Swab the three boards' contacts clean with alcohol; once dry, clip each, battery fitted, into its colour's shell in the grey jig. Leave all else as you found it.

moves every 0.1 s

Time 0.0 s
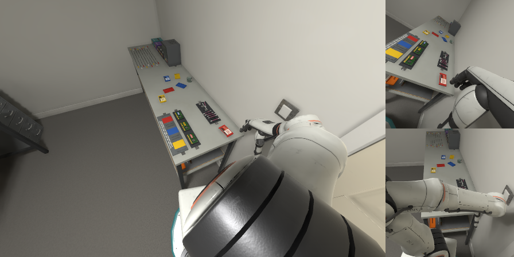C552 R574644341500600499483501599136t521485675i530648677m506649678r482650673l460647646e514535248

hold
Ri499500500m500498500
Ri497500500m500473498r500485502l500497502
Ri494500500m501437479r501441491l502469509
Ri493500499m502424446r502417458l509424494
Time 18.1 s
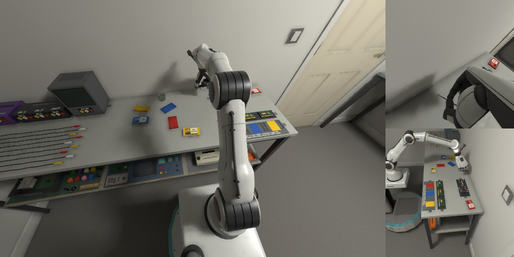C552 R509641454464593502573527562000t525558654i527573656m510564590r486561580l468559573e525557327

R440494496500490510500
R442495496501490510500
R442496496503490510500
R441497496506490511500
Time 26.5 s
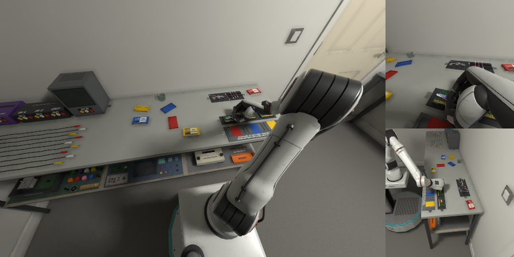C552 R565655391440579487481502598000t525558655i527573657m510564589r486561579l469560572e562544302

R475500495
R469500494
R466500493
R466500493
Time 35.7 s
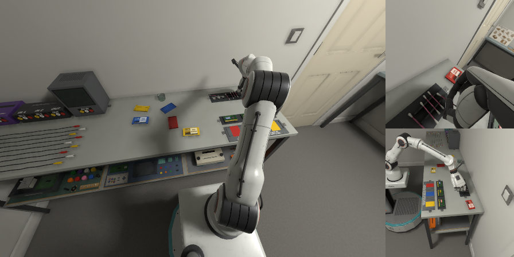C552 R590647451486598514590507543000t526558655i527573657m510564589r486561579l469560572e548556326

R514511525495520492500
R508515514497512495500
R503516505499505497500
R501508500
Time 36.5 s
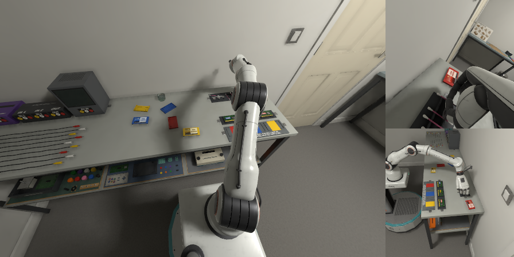C552 R594654459496599511597501524000t526558655i527573657m510564589r486561579l469560572e547571338

R499506499
R500507499
R500505499
R500503499
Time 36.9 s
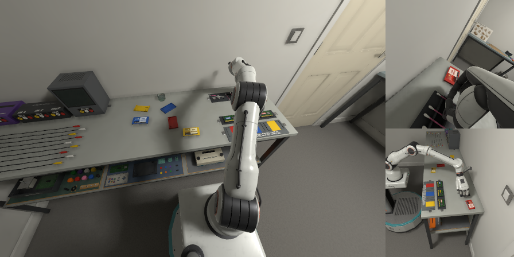C552 R594657459497599512597500524000t526558655i527573657m510564589r486561579l469560572e547571338

R500502499
hold
Rt500510493i501496498
Rt500511493i501494498
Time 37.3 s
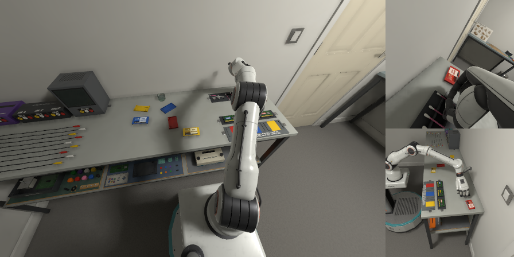C552 R595657459497599512597500525000t526558655i527573657m510564589r486561579l469560572e547571339

Rt500512492i501493497
Rt500509494i501495498
Rt500503498i500498499
R500499499t500499500i500501500
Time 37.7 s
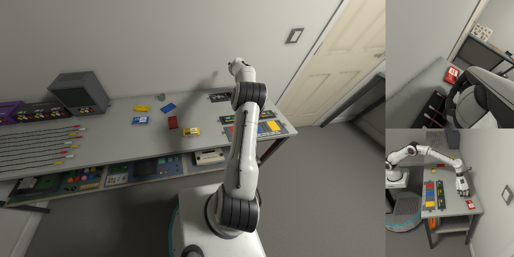C552 R595657459497599512597500525000t525558655i527573657m510564589r486561579l469560572e547571339

R500497499t500498500
R499493499t500498500i500502500
R499487499t500496500i499505500m500499502r500499502l500499502
R495483498t499496500i499507500m500500503
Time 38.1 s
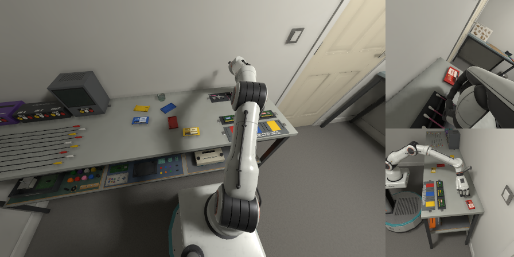C552 R594656459497599512597500524000t525556655i527575657m510564589r486561579l469560572e547571338

R481482493502503498500m499498510r500497508l501497507
R465484489504505495500m499499506r500498505l502496506
R457494488505506493500m500499509r500496506l501498507
R459504488505506494500m500500508r500497505l501499506
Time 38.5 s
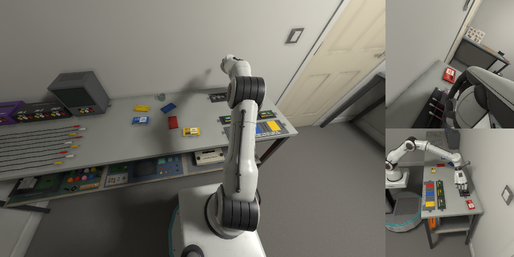C552 R585649456502599517598495520000t525552655i526582657m509562597r486558586l470556579e540563333

R473512492503504496500l500501504
R488513496i500499500r500500503l500500502
R498509498m500500502r500501502
Rr500501502l501500501
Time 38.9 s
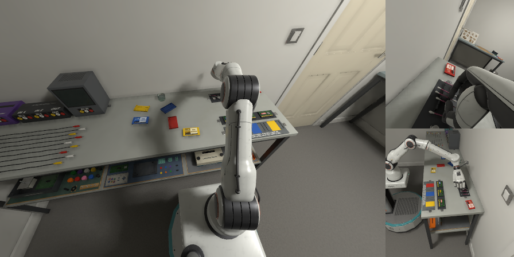C552 R576654454508598520598489515000t524552655i526582657m509562604r486556592l469556584e536562333

R500499499r500501502
hold
R500500499
R500504499500501500500
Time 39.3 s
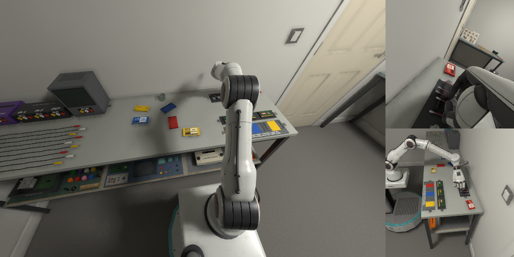C552 R575654454507598520598489515000t524552655i526582657m509561605r486557594l470556585e536562333

R500508499
R500508499500501500500
R500505499
R500505499
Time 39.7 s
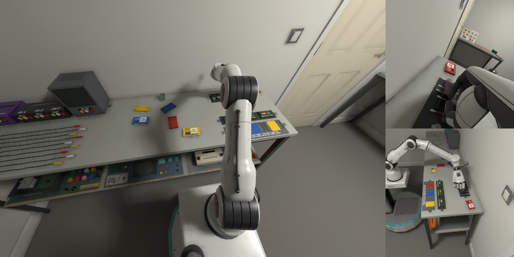C552 R575656454508598520599489514000t525553654i526582657m509561605r486557594l470556585e536563334

hold
R501505499
hold
Rt500498503
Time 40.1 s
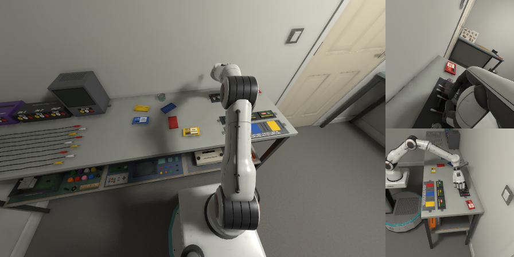C552 R575657454508598520599490514000t524553653i526582657m509561605r486557594l470556585e536564334

hold
Rt500500502i500497499
Rt500503502i501494500
Rt500503501
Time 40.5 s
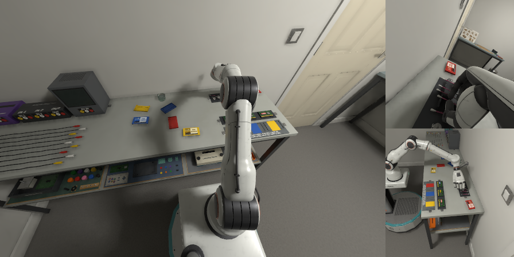C552 R575656454507598520599490514000t524554653i526579657m509561605r486557594l470556585e536564334

Ri501495500
Rt500502501
hold
hold
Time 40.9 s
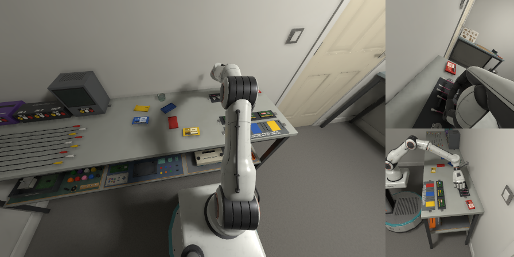C552 R575656454507598520599490514000t525556653i527575657m509561605r486557594l470556585e536564334

Rt500502501
Rt500502501
Rt500496501i499504499
Rt500493501i499506499
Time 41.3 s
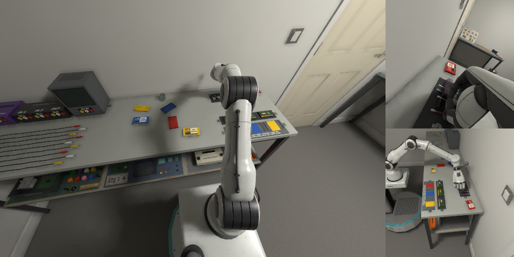C552 R575657454508598520599490514000t525557653i527576657m509562606r486557594l470556585e536564334

Rt499492502
hold
Rt499493504
Rt499493504
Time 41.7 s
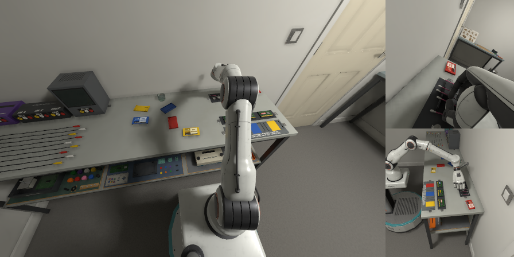C552 R576657454508598520599490514000t525555652i526581656m509562606r486557594l470556585e536564334

Rt499492505
Rt498492505
Rt498492505
Rt498492505
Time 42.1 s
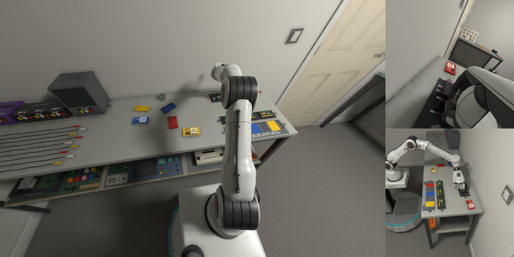C552 R576657454507598520599490513000t525554653i526581656m509562606r486557594l470556585e536564334

R498500498t498492505
R498497498t498491506
R499494499
R500493499
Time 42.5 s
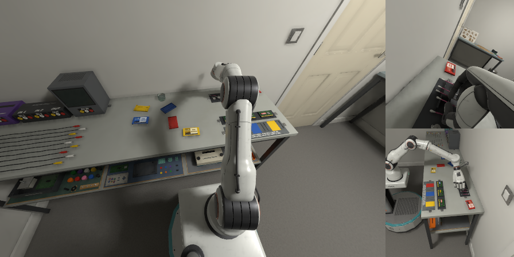C552 R576655454507598520599490513001t524548657i526581656m509562606r486557594l470556585e536563334

R500494499t500499501
Rt501505497
Rt501507496
hold
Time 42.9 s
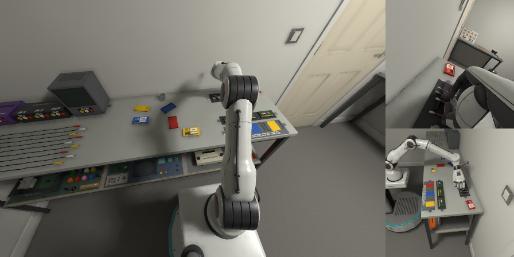C552 R576654454508598520599489513000t524550656i526581656m509562606r486557594l470556585e536563333

hold
hold
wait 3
R500504499500499500500
R499509498
